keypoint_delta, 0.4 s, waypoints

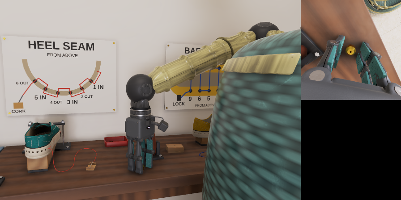R -26 294 689, 1 100 1, -56 1 -83, 39. Camera 315, 0 14 99, 100 -2 0

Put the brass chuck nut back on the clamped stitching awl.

R501500499481499477515499527
